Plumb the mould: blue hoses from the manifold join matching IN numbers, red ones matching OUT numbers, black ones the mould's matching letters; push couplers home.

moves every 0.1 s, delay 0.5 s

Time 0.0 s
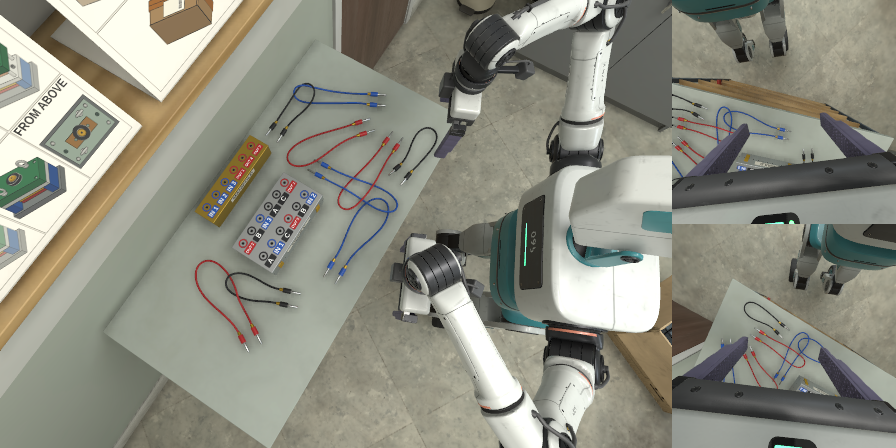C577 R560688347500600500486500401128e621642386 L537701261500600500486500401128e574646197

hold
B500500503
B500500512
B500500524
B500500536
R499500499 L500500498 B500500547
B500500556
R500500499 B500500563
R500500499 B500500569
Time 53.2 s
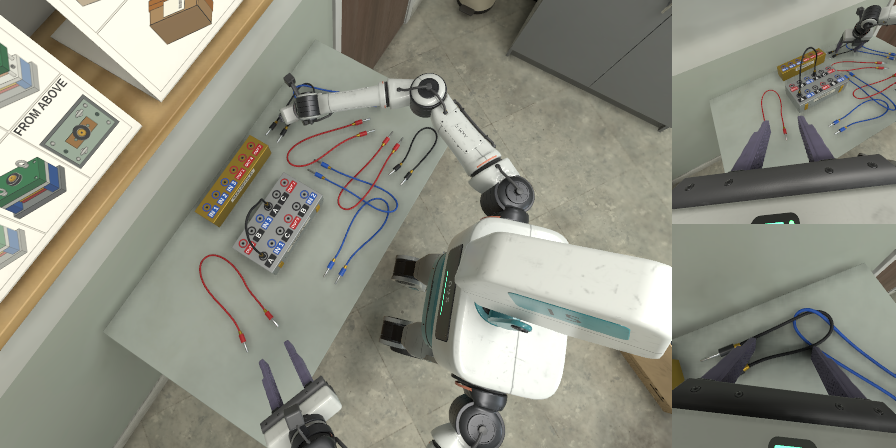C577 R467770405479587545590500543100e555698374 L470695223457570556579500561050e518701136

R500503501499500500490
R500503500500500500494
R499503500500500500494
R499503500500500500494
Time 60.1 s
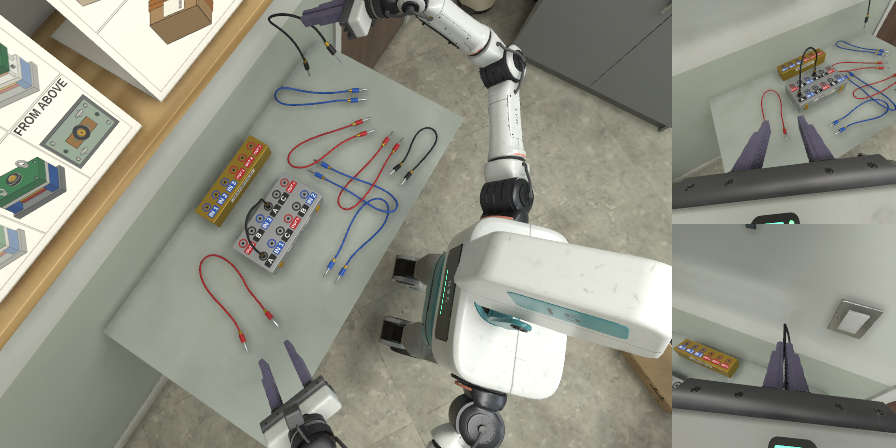C577 R480679411416550523526500597004e598688386 L470695224457571556579500561050e518701136

hold
hold
hold
hold
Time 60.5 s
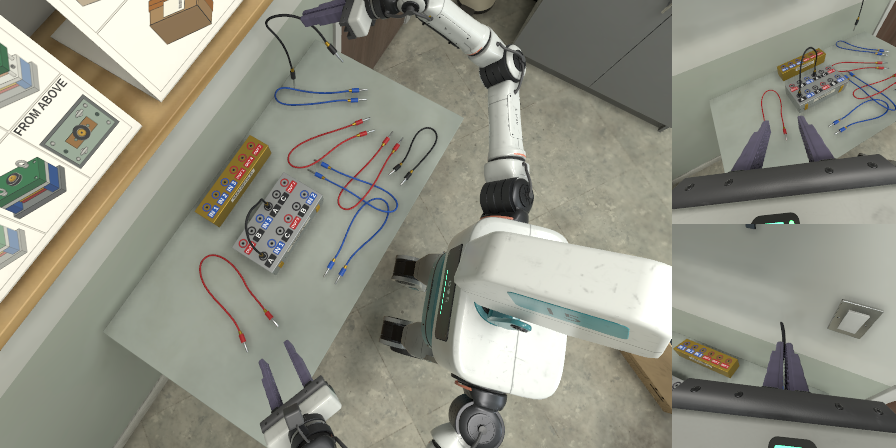C577 R480679411416550523526500597004e598688386 L470695224457571556579500561050e518701136

hold
hold
hold
hold
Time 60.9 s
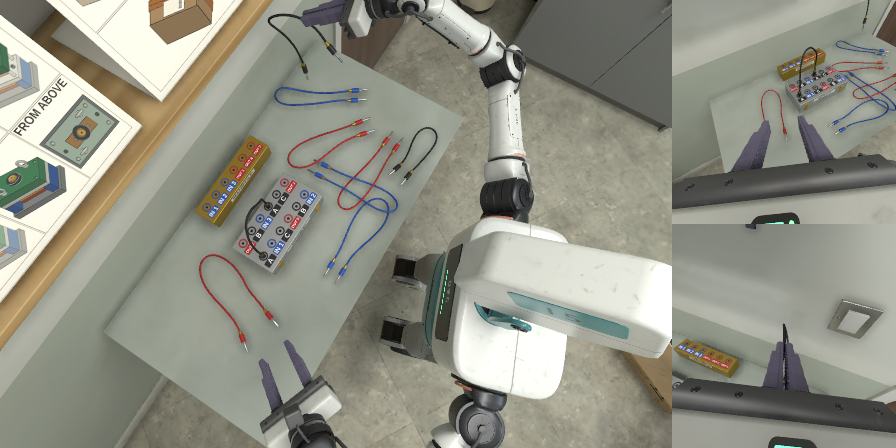C577 R480679411416550523526500597004e598688386 L470695224457571556579500561050e518701136

hold
hold
hold
hold
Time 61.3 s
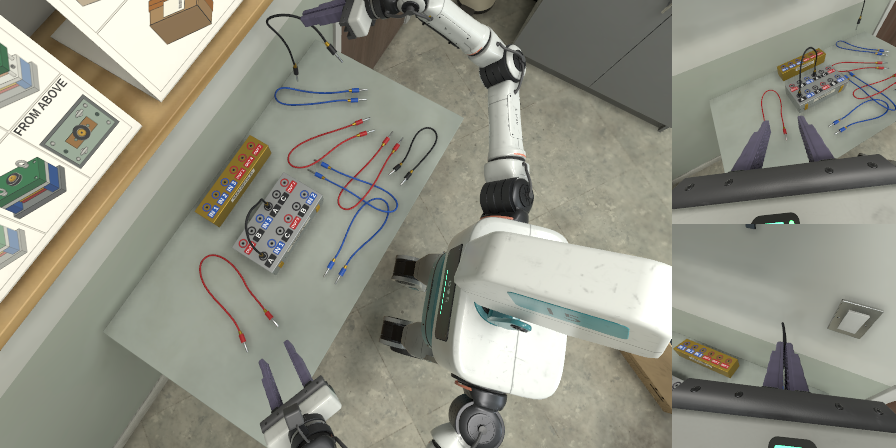C577 R480679411416550523526500597004e598688386 L470695224457571556579500561050e518701136

hold
hold
hold
hold
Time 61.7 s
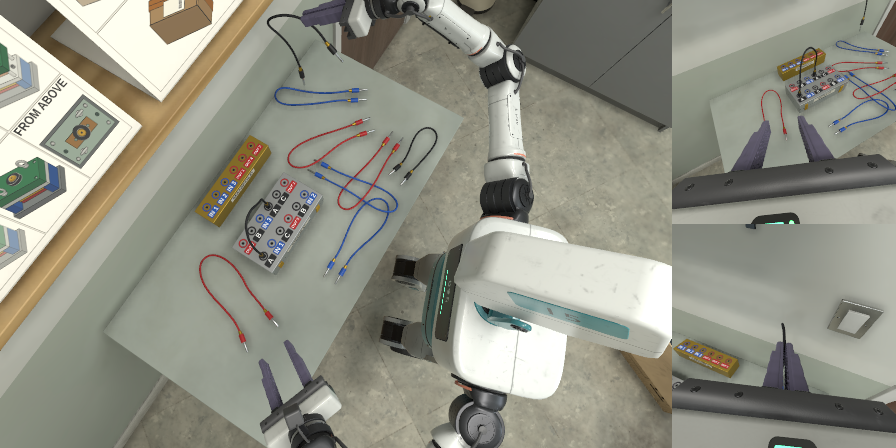C577 R480679411416550523526500597004e598688386 L470695224457571556579500561050e518701136

hold
hold
hold
hold
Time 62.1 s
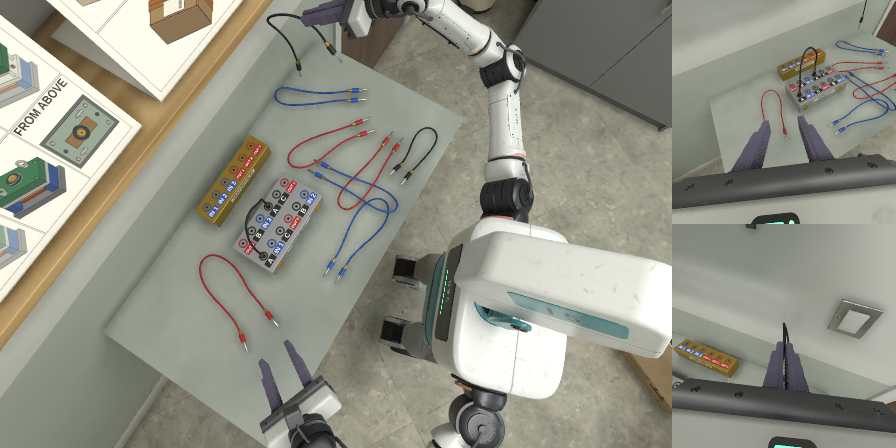C577 R480679411416550523526500597004e598688386 L470695224457571556579500561050e518701136

hold
hold
hold
hold
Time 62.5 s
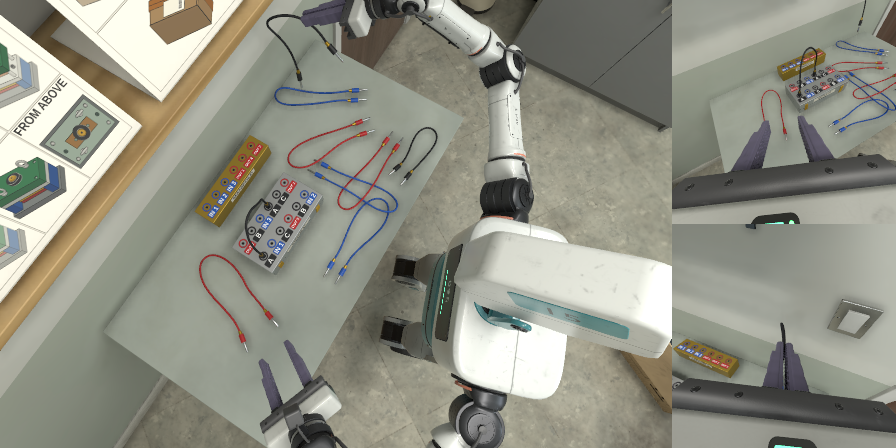C577 R480679411416550523526500597004e598688386 L470695224457571556579500561050e518701136

hold
hold
hold
hold
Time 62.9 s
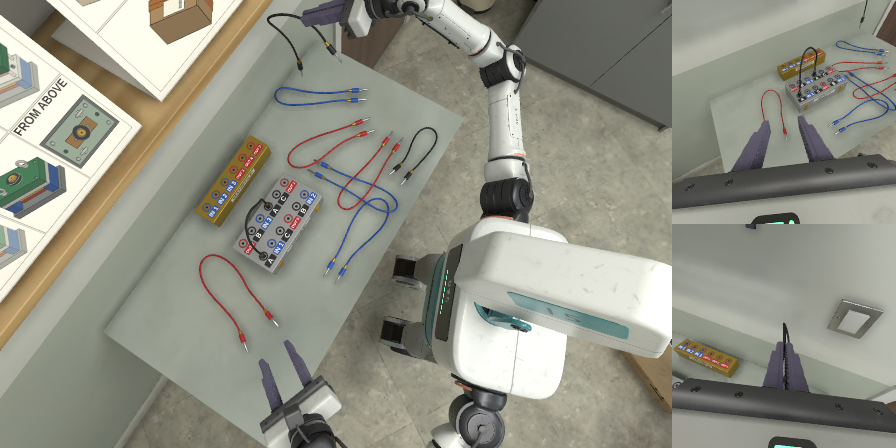C577 R480679411416550523526500597004e598688386 L470695224457571556579500561050e518701136

hold
hold
hold
hold
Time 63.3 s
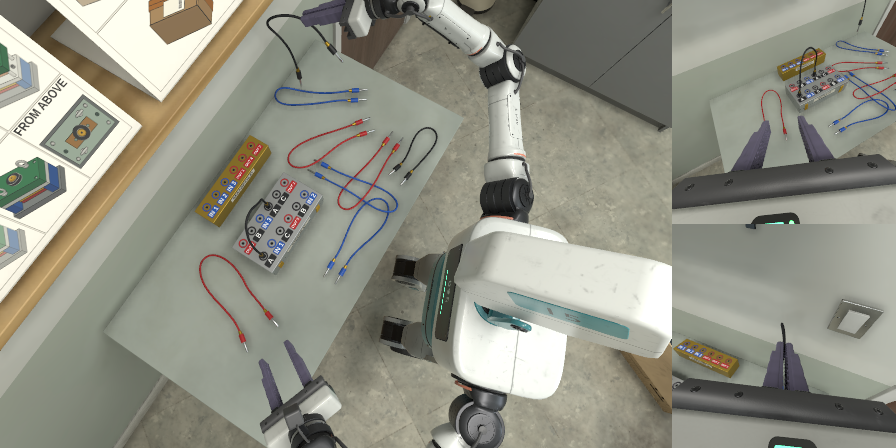C577 R480679411416550523526500597004e598688386 L470695224457571556579500561050e518701136

hold
hold
hold
hold
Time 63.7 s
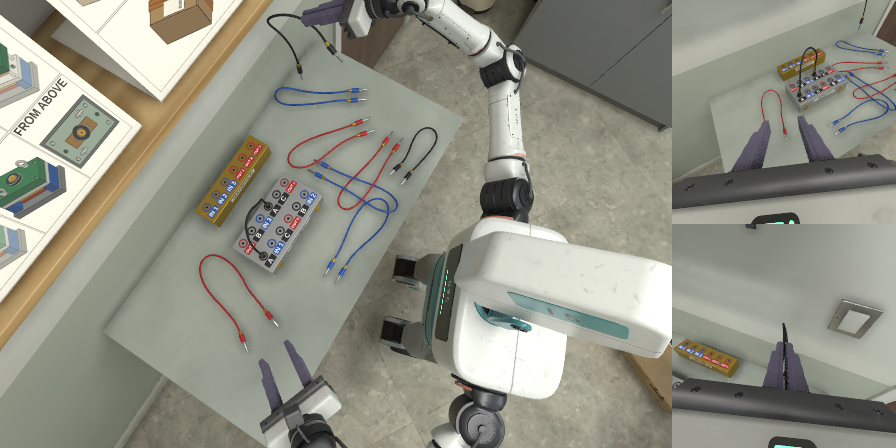C577 R480679411416550523526500597004e598688386 L470695224457571556579500561050e518701136

hold
hold
hold
hold
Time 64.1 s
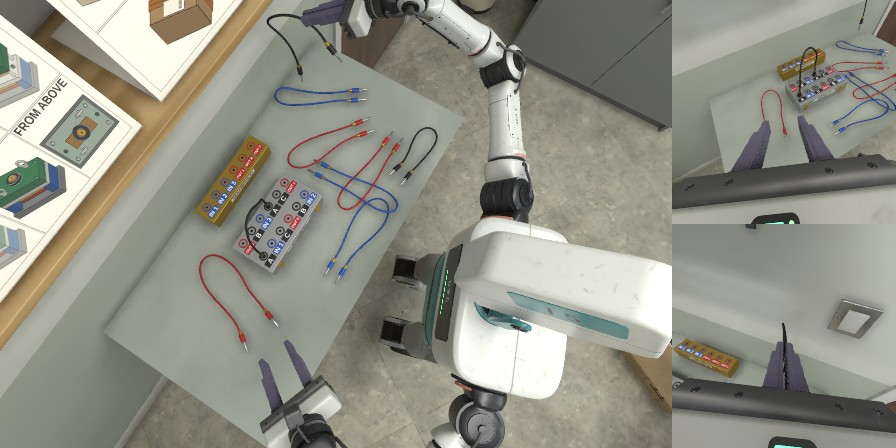C577 R480679411416550523526500597004e598688386 L470695224457571556579500561050e518701136

hold
hold
hold
hold
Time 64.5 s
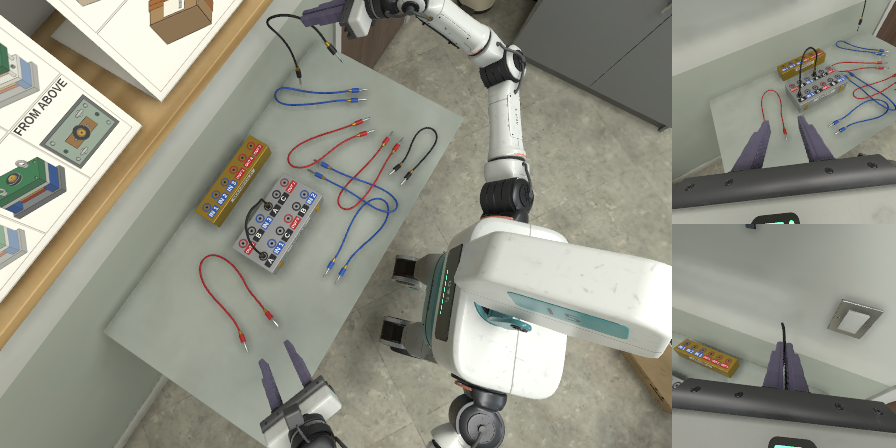C577 R480679411416550523526500597004e598688386 L470695224457571556579500561050e518701136

hold
hold
hold
hold
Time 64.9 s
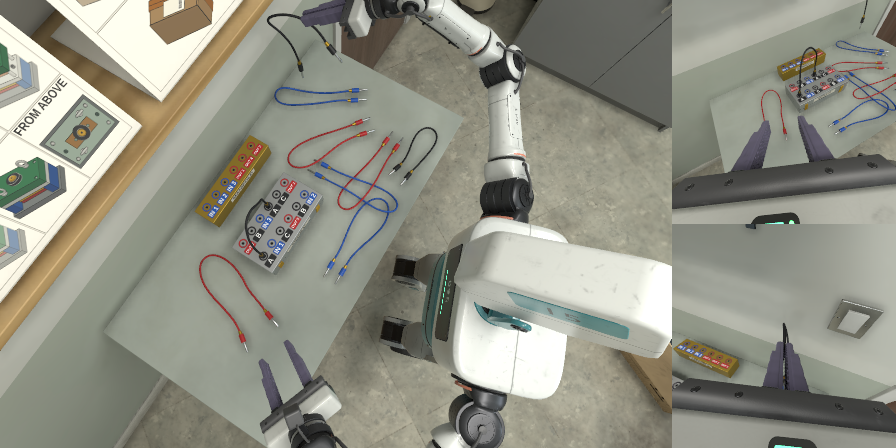C577 R480679411416550523526500597004e598688386 L470695224457571556579500561050e518701136

hold
hold
hold
hold
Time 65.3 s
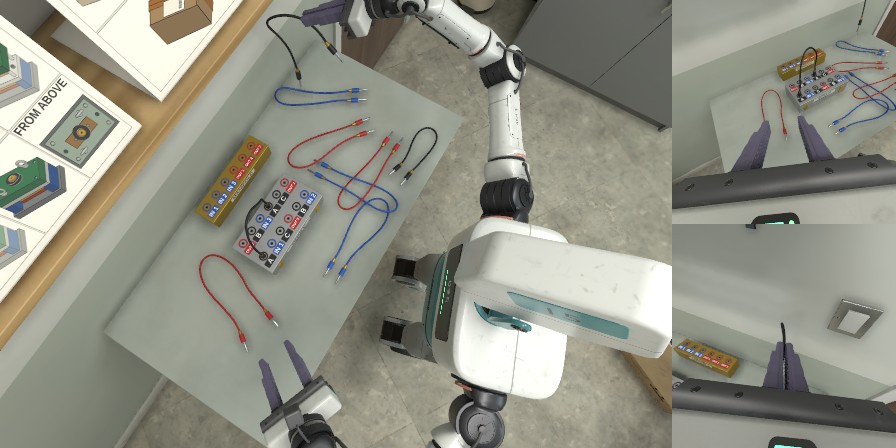C577 R480679411416550523526500597004e598688386 L470695224457571556579500561050e518701136

hold
hold
hold
hold
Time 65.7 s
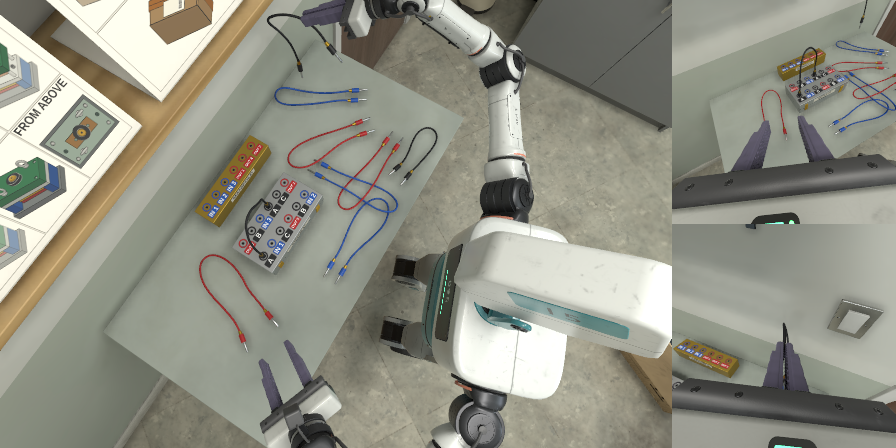C577 R480679411416550523526500597004e598688386 L470695224457571556579500561050e518701136

hold
hold
hold
hold
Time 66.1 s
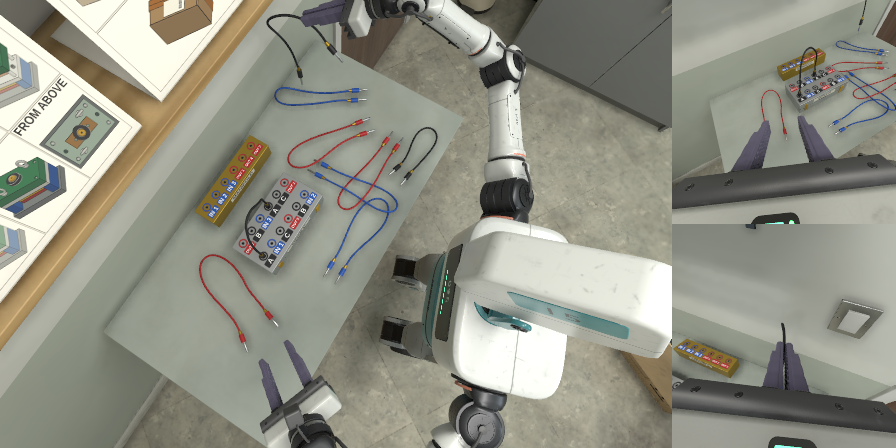C577 R480679411416550523526500597004e598688386 L470695224457571556579500561050e518701136

hold
hold
R500499498500499500500
R501498495500498500500
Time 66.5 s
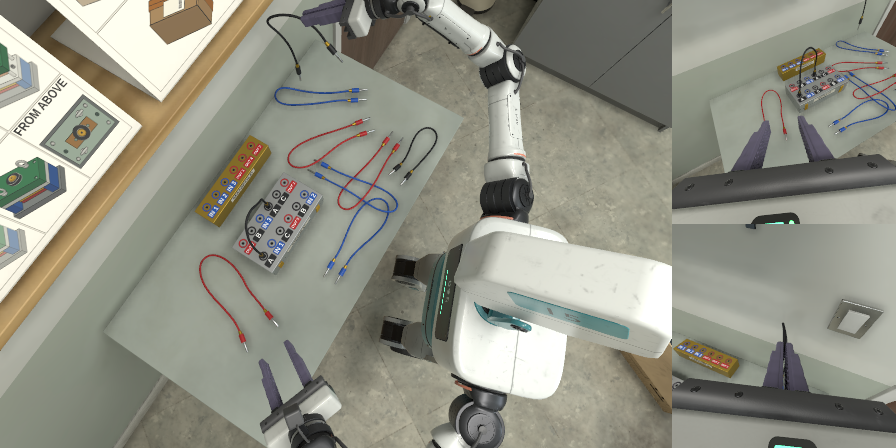C577 R480679411416550523526500597004e598688386 L470695224457571556579500561050e518701136

R502497491500498500500
R502496487500497500500
R503494482500495500500
R503492477500494500500
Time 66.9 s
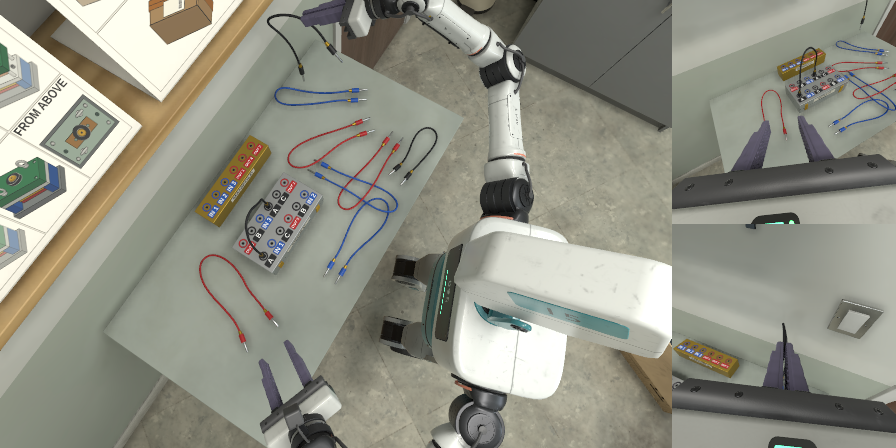C577 R480679411416550523526500597004e598688386 L470695224457571556579500561050e518701136

R504491472500493500500
R505490467500492500500 L500500500500500500506
R506489462500491500500 L501502503500501500500
R506487458500489500500e502494499 L502504507500503501500
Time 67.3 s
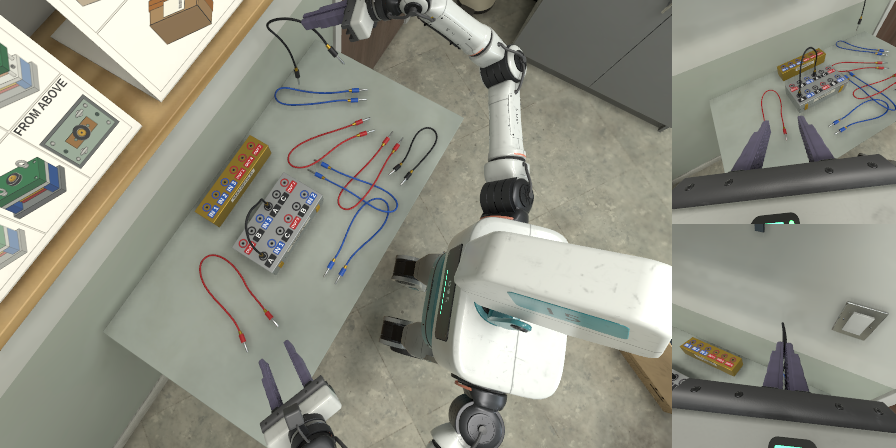C577 R481678408416550520523500597004e598688386 L470695224457571556579500561050e518701136

R507486453500488500500 L504508514501505501500
R508486448500487500500 L507511521501507502500
R508488446499486500500 L510515529501510503500
R509488445499486500500 L512518536502512503500
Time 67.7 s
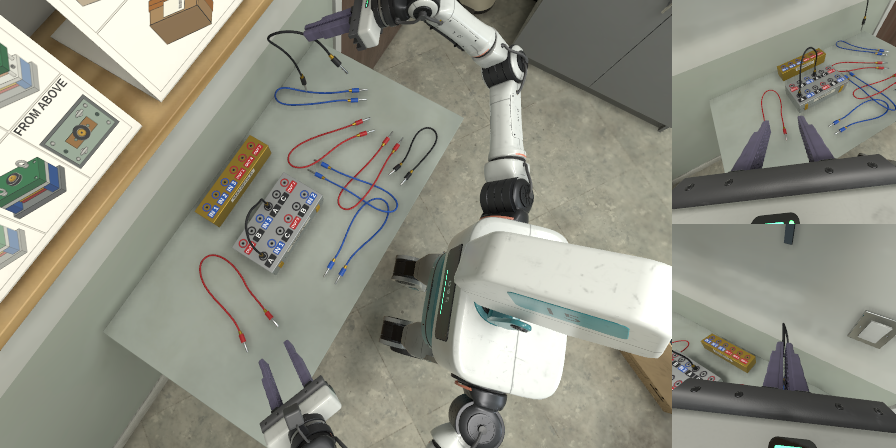C577 R483675396414550511513500599004e599688386 L470695224457571556579500561050e518701136

R509488444500486500500 L513521541503514503500
R509489444500486499500 L514523544503515503500
R509490445500486499500e492488497 L515524545503516504500
R509491447500486500500e494489497 L515523544503515504500
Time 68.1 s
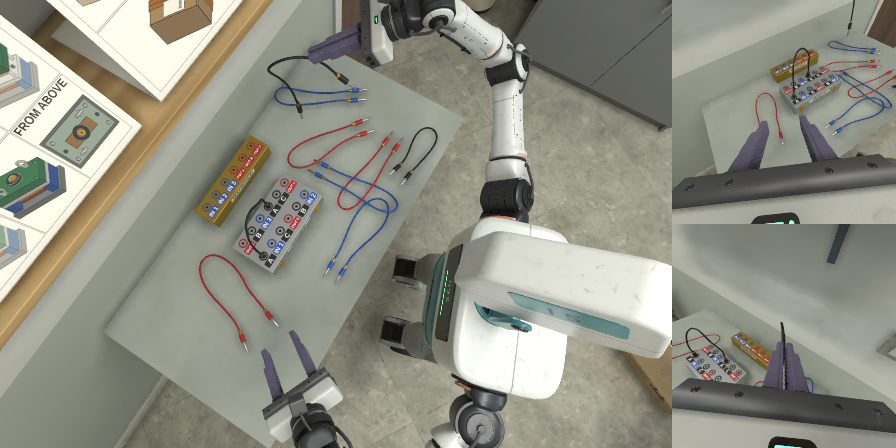C577 R486669375413550496495499600004e599686386 L472698230460569560584501555056e516703137

R510492450499487501500e493491497 L515522541503514504500
R509494454499488500500e492493498 L514520537502513503500
R507495459500490500500e491491497 L511516530502511502500
R506496465500491500500 L508513523502508502500
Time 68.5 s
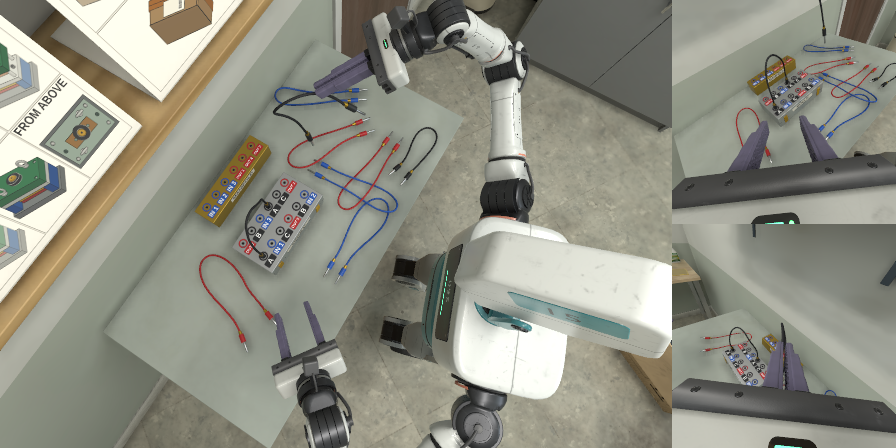C577 R491664351416550478475500597004e596683385 L477707247470566569593504537056e512709143

R506497469500492500500 L505509515501505502500
R505497474500493500500 L503505509501503501500
R504498480499495500500 L501502504
R503498485499496500500 L501500501500501500500
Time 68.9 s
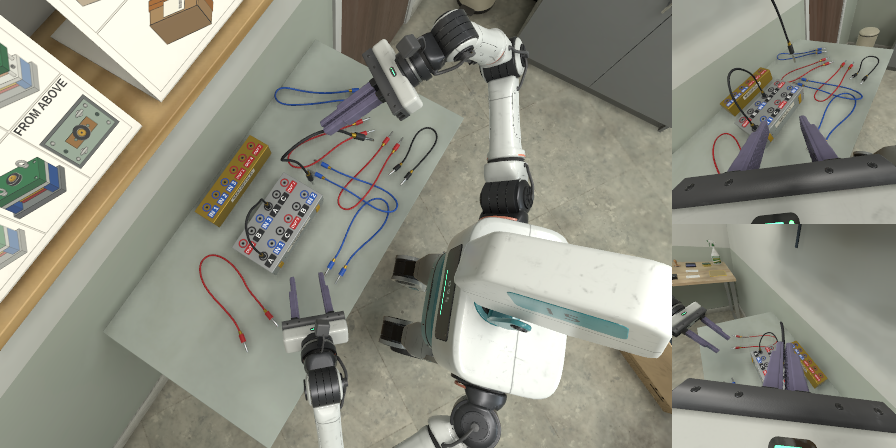C577 R495660329422550463457500590004e593678384 L484717266483562577598508516056e507717152

R502498489500497500500
R501499494
L499500500
hold
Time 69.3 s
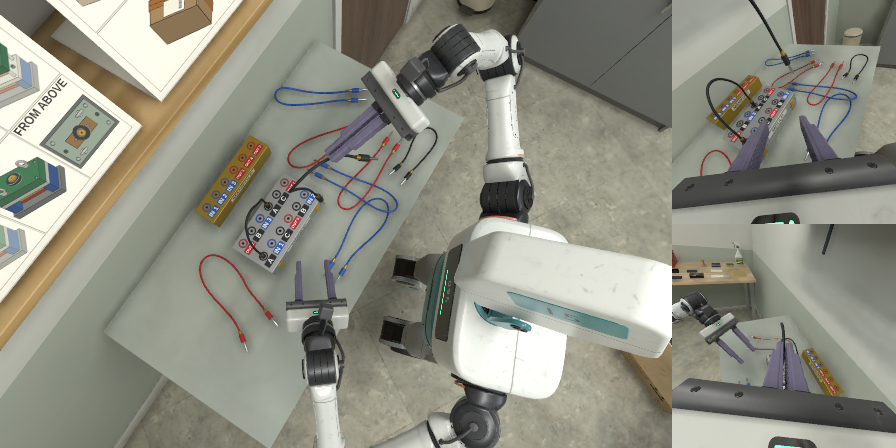C577 R498659315427551454446500584004e589675382 L486721273488560579599510507056e505721157

R500500500
hold
hold
hold
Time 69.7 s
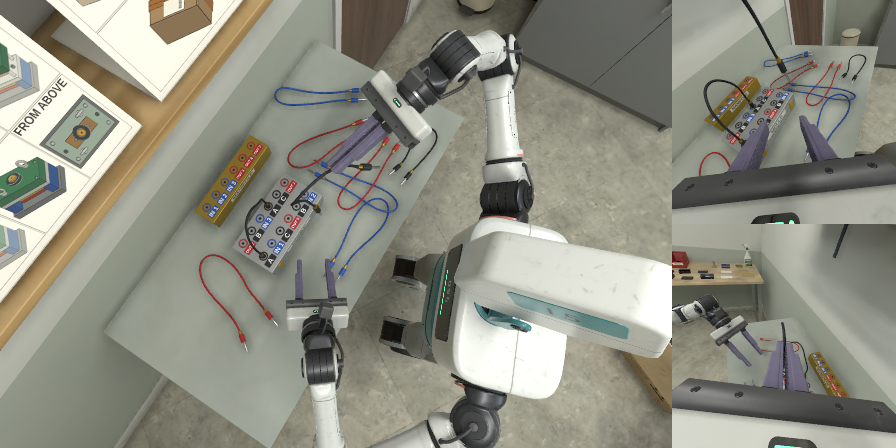C577 R498658310429550450443500582004e587674382 L486721273489560579599510506056e505721157

hold
hold
hold
hold
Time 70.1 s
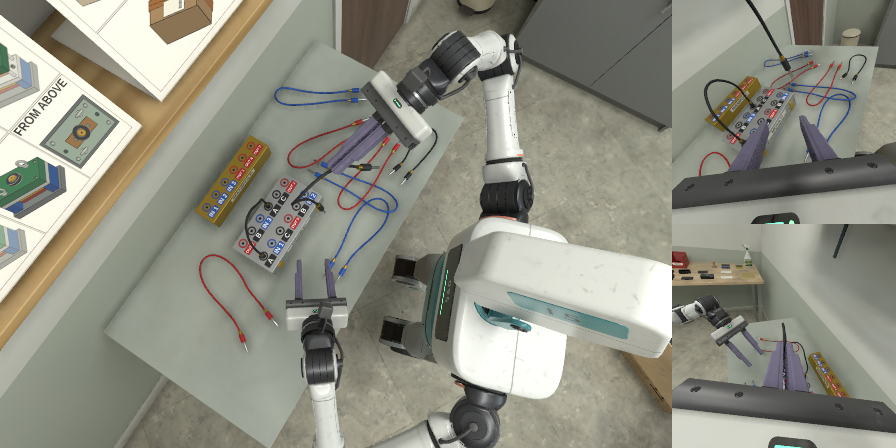C577 R499658309429550450443500582004e587674382 L486721274489560579599510506056e505721157

hold
hold
hold
hold
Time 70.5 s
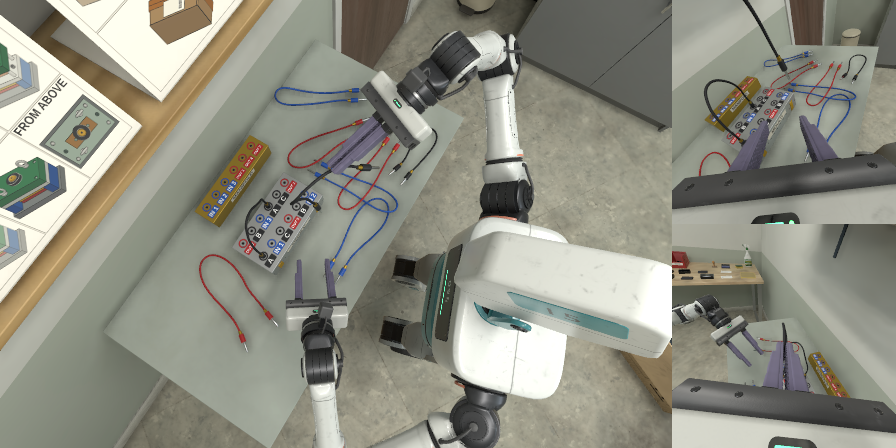C577 R499658309429550451443500582004e587674382 L486721274489560579599510506056e505721157

hold
hold
hold
hold
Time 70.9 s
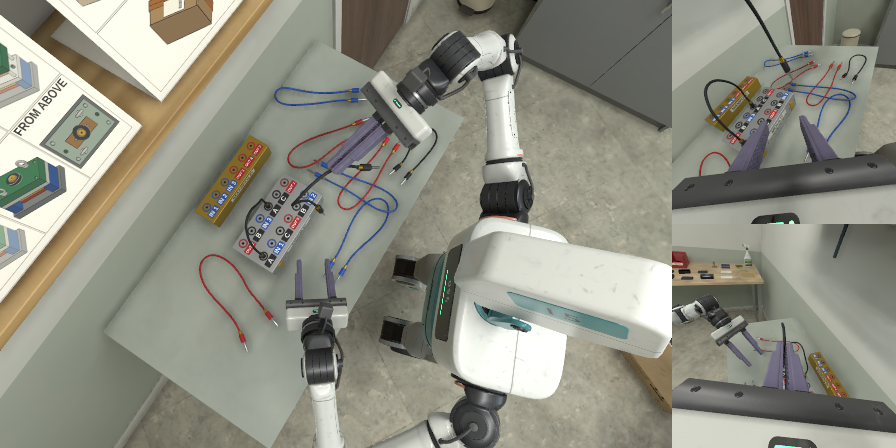C577 R499658309429550451443500582004e587674382 L486721274489560579599510506056e505721157

hold
hold
hold
hold
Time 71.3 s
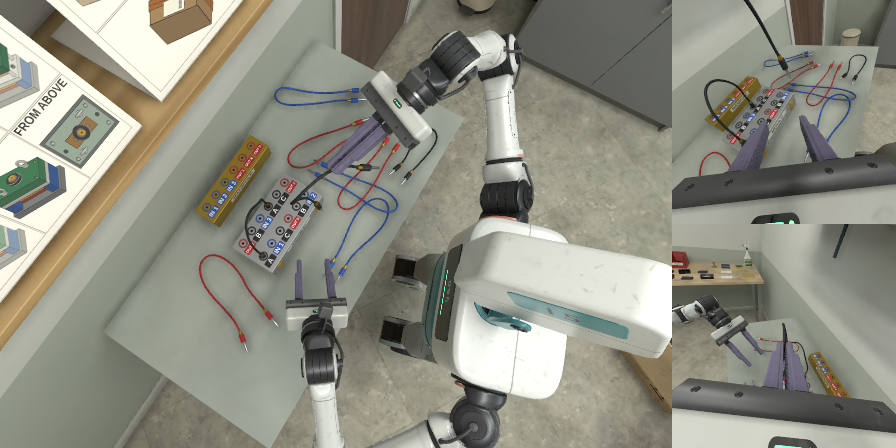C577 R499658309429550451443500582004e587674382 L486721274489560579599510506056e505721157

hold
hold
hold
hold
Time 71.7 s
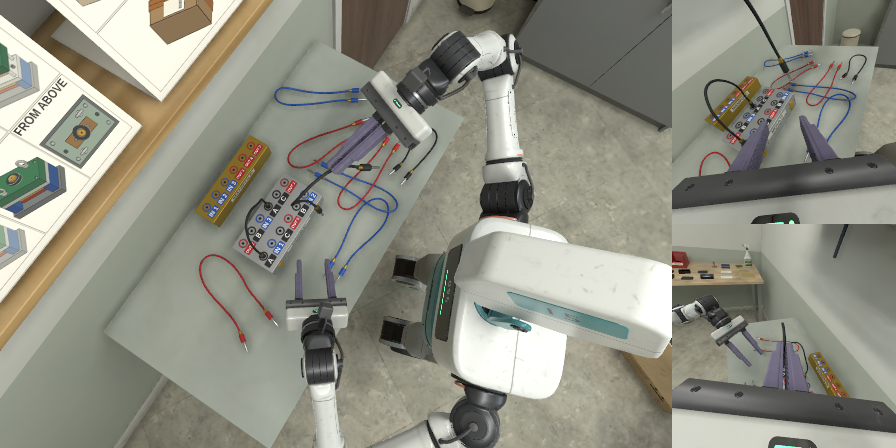C577 R499658309429550451443500582004e587674382 L486721273489560579599510506056e505721157

hold
hold
hold
hold
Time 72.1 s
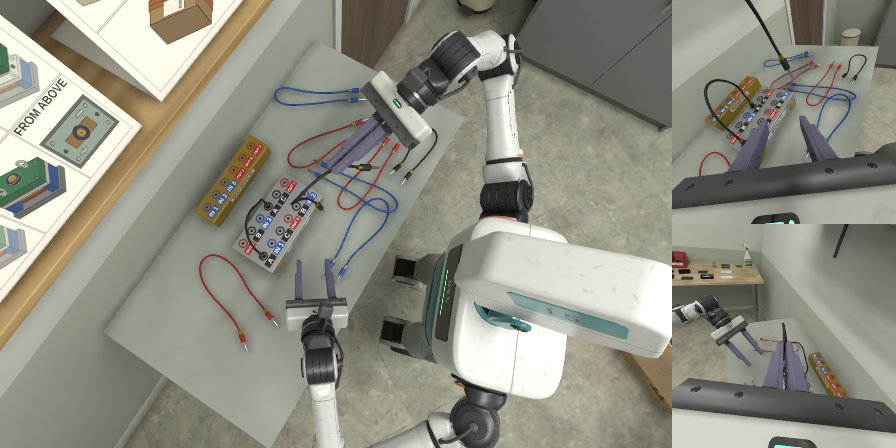C577 R499658309429550451443500582004e587674382 L486721273489560579599510506056e505721157

hold
hold
hold
hold
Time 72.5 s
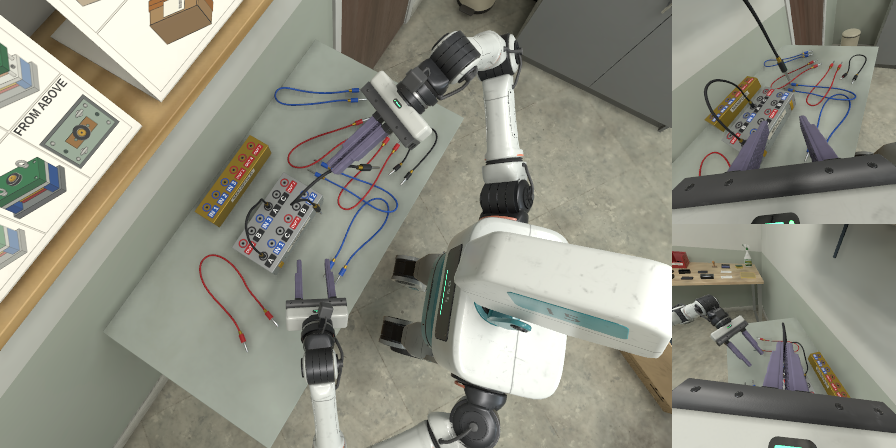C577 R499658309429550451443500582004e587674382 L486721274489560579599510506056e505721157

hold
L501498504499500498485
L501496510497500496500
L502493518494500493500
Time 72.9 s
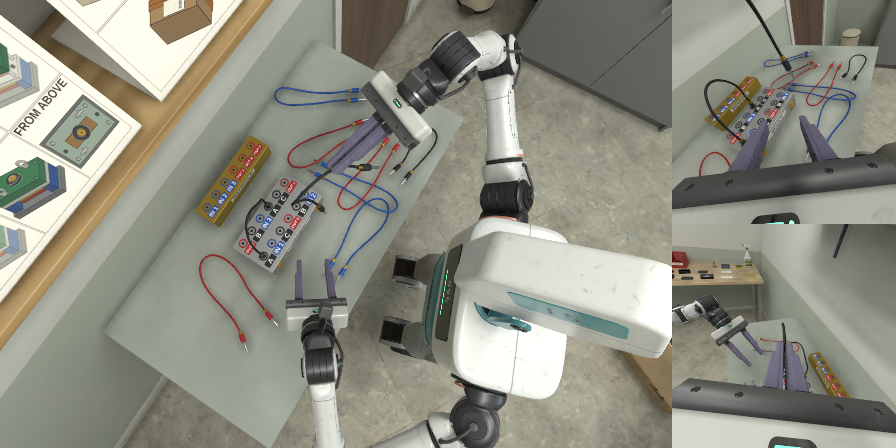C577 R499658309429550451443500582004e587674382 L486721274489560579599510506056e505721157

R501500500 L504490524493500489500
R502500500 L504487528492500488500
L504487529491500488500
L505487530491500488500
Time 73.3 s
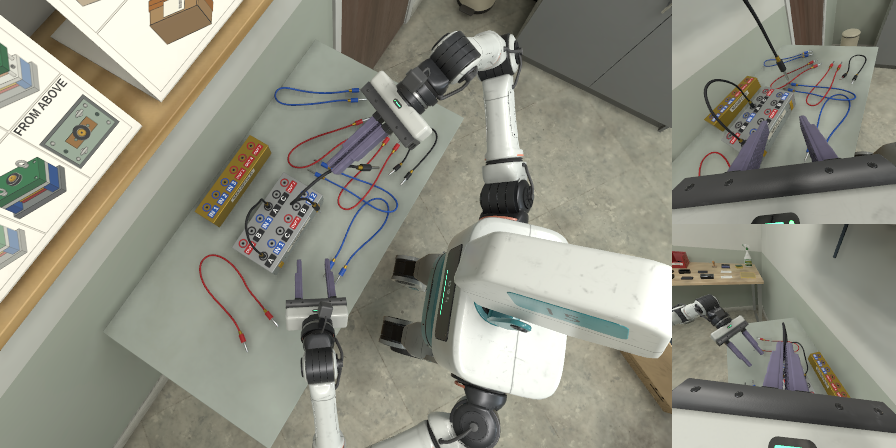C577 R499658309429550451443500582004e587674382 L486721274490560579599509506056e504720158

R499500500 L504487529492500489500
R498500500 L503491528494500491500
R498500500 L502495527496500494500
L500499525
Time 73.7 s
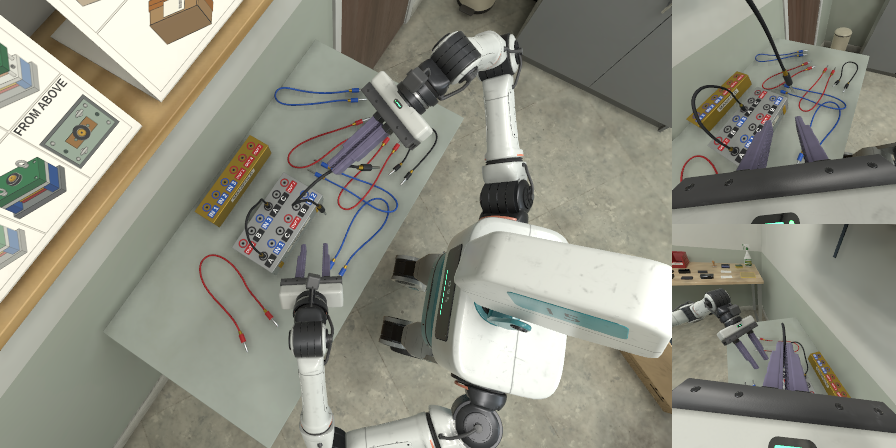C577 R499658309429550451443500582004e587674382 L487717284500569573600495506041e497713174

L499502523
R501499500 L499502517
L499501510
L499500505
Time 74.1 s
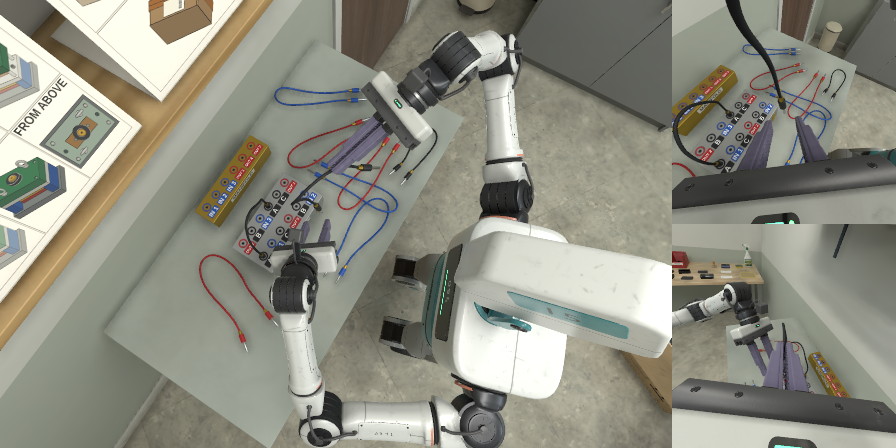C577 R499658309429550451443500582004e587674382 L489712297512576564597479507041e494702193

R500500500
hold
L500500499500500500460
hold
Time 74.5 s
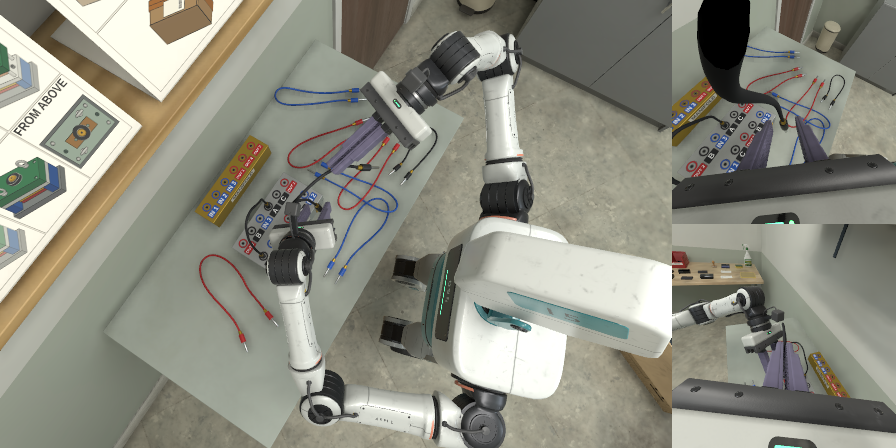C577 R498658309429550451443500582004e587674382 L489712307514577562597476507041e495700203

hold
hold
hold
hold
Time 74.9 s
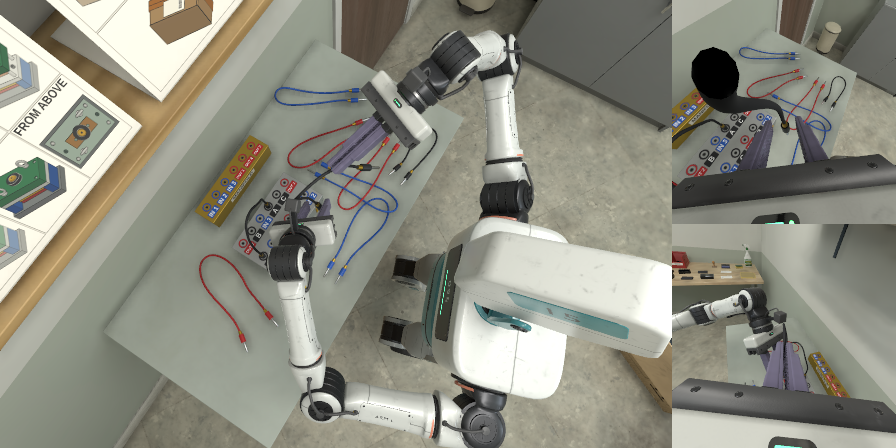C577 R499658310429550451443500582004e587674382 L489712308514577562597477507041e495699203

hold
hold
R497505505 L496501503500498501500
R493510511 L491503506500496502500
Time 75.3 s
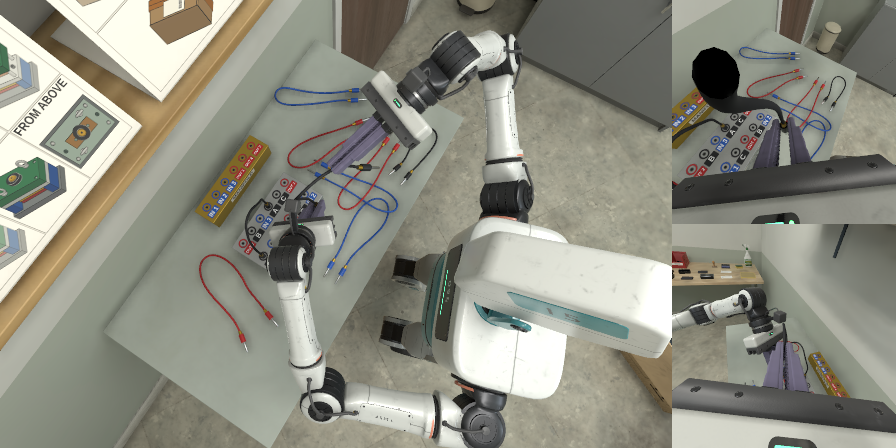C577 R499658310429550451443500582004e587674382 L489712308514577562597477507014e495699203

R490515516500499501500 L484506512501492504500
R488518519 L476508517501488505500
R486521522 L469509520501486507500
R485524525 L465510522501484508500
R484525527500499500500 L464511523501483509500
R483525527 L464511523501483509500
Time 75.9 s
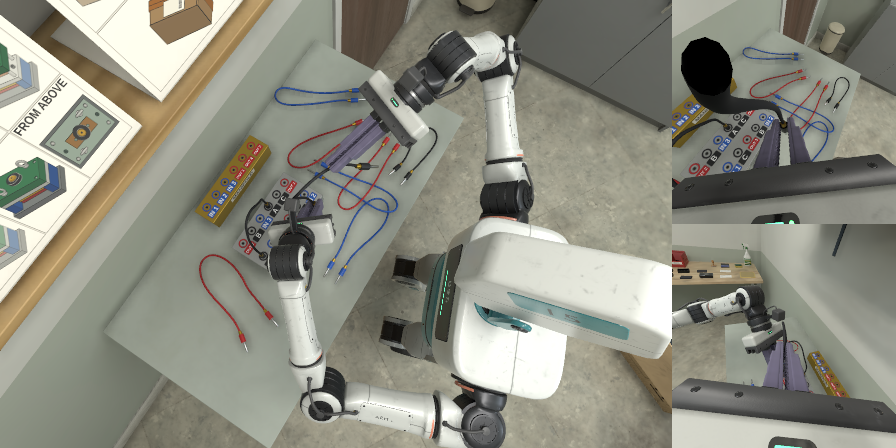C577 R497660312429550451443500582004e588676382 L487713309511577563597478510013e495699204

R483526527 L466512521501484508500
R483527528500500499500 L470515518501486507500
R482527529e502505501 L478521514501489505500
R482528529500499500500 L486527509500493504500
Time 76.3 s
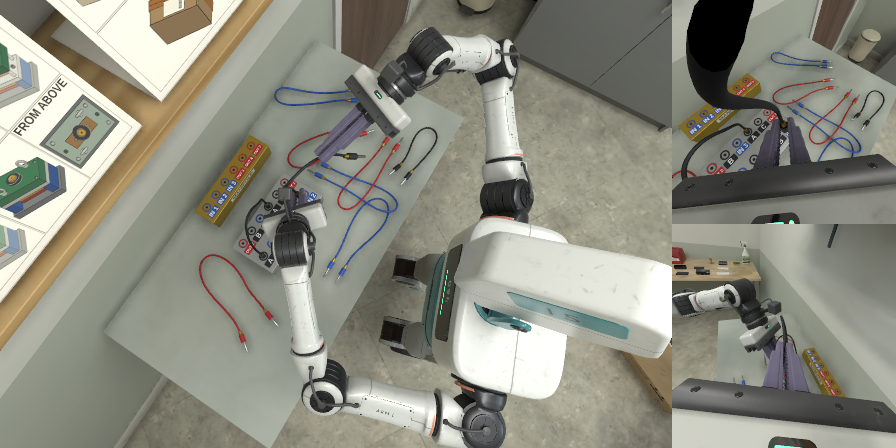C577 R491669321429550450442500581004e590682384 L474717317491577564595487529013e496698208

R483525527 L493529504500497502500
R485524524 L498527501
R488518518 L500521499
R492512513 L500512499
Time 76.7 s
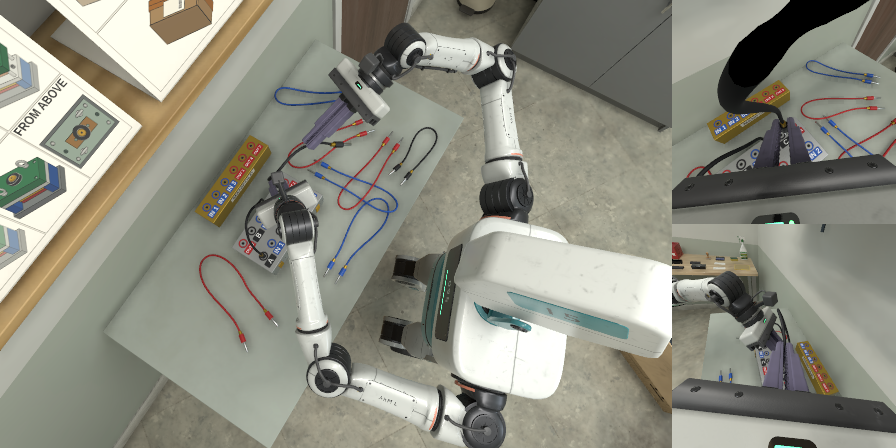C577 R483681333430550449441500581004e591687386 L460723326468574559586497550013e498697217

R496505507 L500505500
R499501502
L501500500
hold
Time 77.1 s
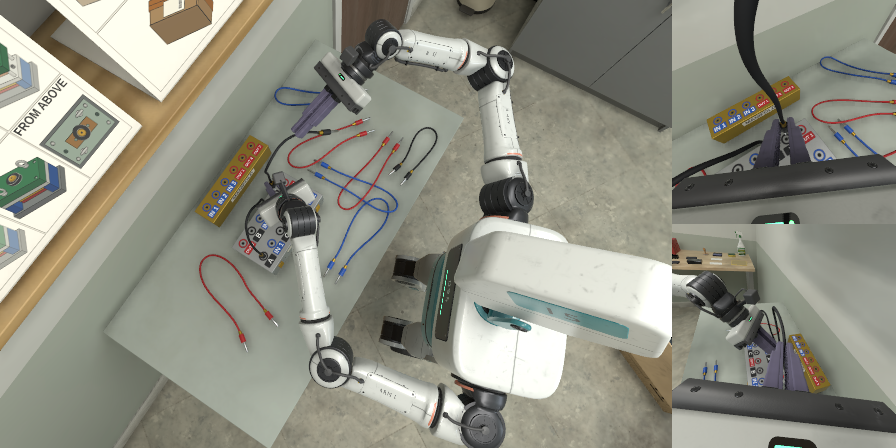C577 R476693345431550448440500580004e591690386 L456735329462573557583500556013e499702219

hold
hold
L499505498
L499510497
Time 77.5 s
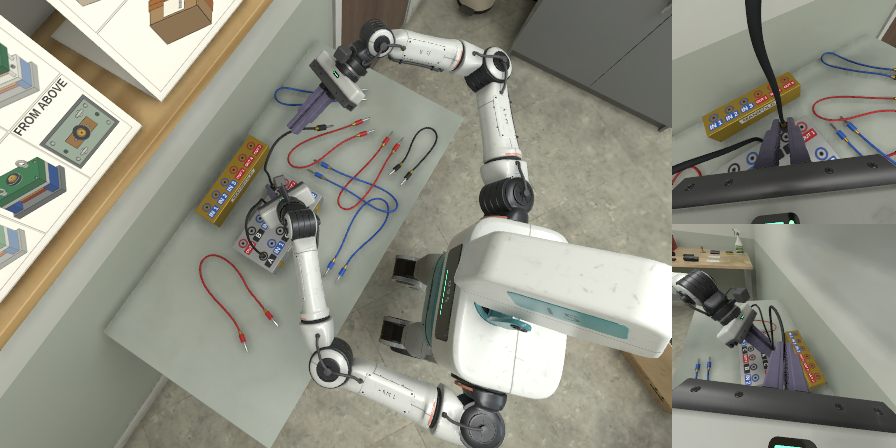C577 R473696349431550448440500580004e590691386 L455738329462573557583500556013e499704218

R500500500500499500500 L499512499
L498511501
R500500500500500500500 L499511501
L500510501
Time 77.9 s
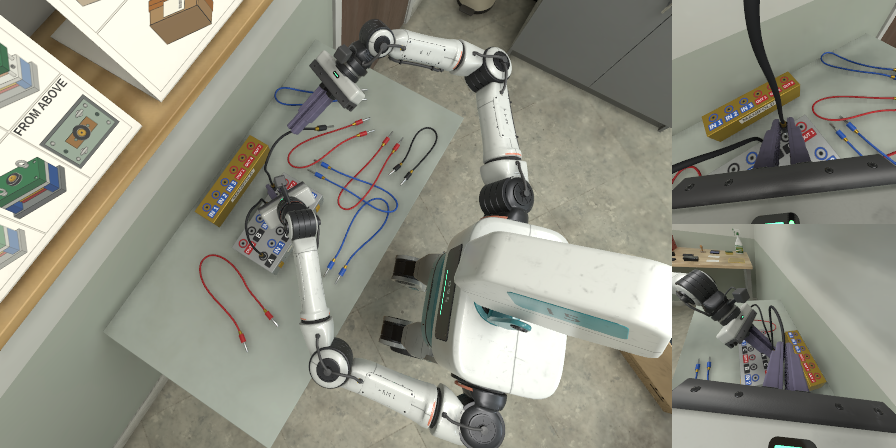C577 R474696349431550448440500580004e590691386 L456738328462573557583500556013e499704218

L500506500
L500502500
hold
hold
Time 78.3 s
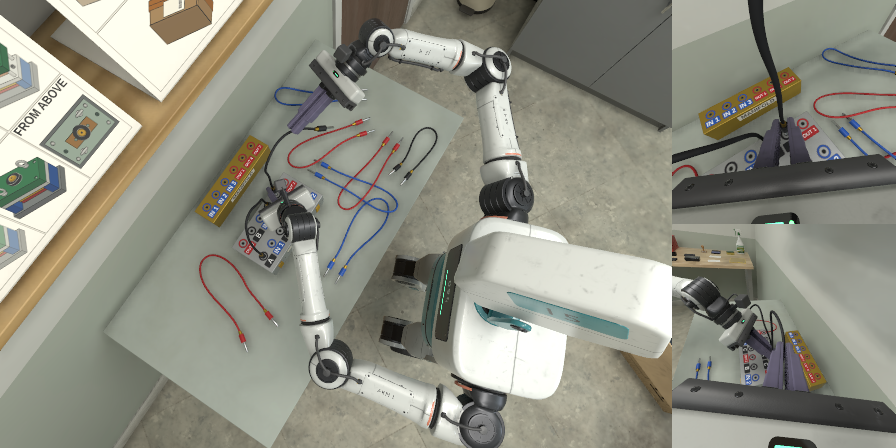C577 R474696349431550447439500580004e590691386 L455743328462573557583500556013e499707218

L500507500
L500515499499500499500
L499523498498500498500
L498532497496499497500
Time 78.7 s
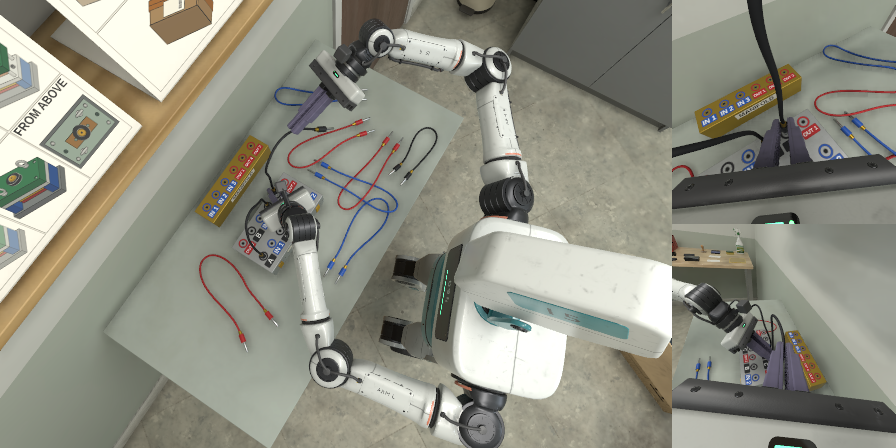C577 R474696349431550448440500580004e590691386 L455745328462573557583500556013e499708218

L499534496495499496500
L498539496494499496500
L498533496494499496500
hold
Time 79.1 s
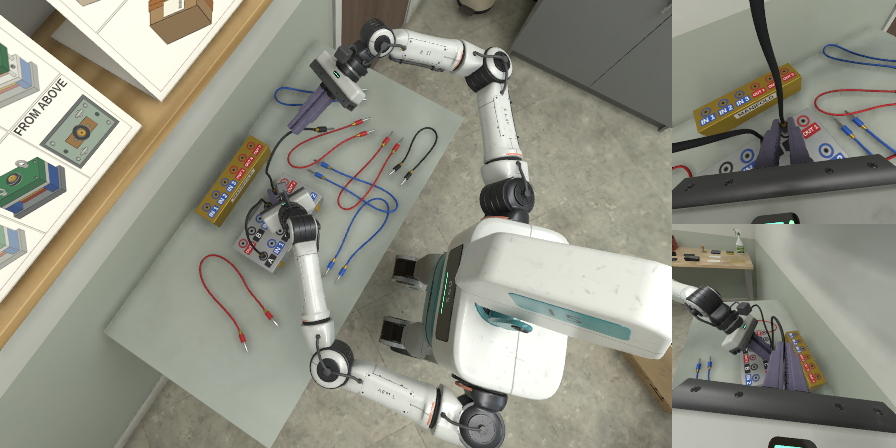C577 R474695348431550448440500580004e590691386 L455748328462572558583500556013e499709217

hold
L499515497497500498500
L500501499500500501500
L501498500
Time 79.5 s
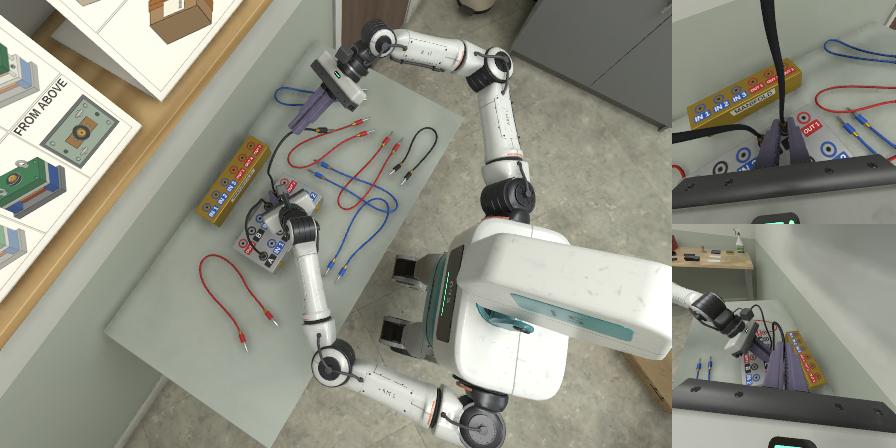C577 R474695348431550448440500580004e590691386 L455751328462573557583499556013e499711218

L500497500500500500500
hold
hold
hold
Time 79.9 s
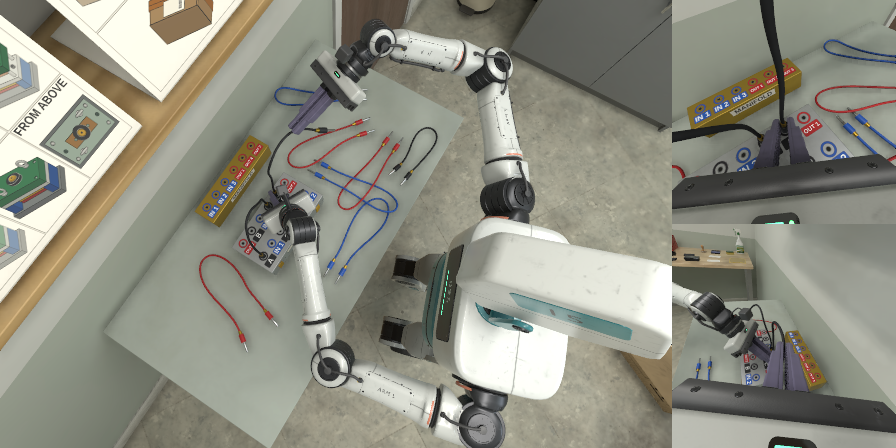C577 R474696349431550448440500580004e590691386 L455751328462572558583499556013e499711217

hold
L500496499
L500495499
hold
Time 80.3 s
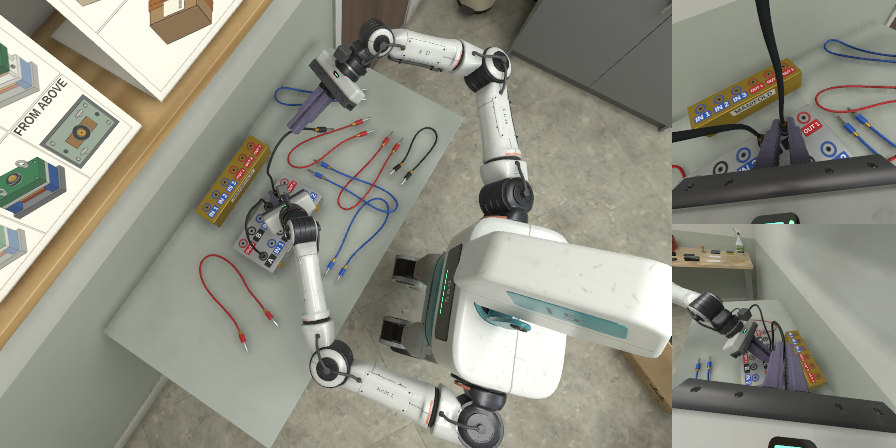C577 R473696349431550448440500580004e590691386 L455751328462572557583500556013e499711217

hold
L500494499501500501512
hold
hold
hold
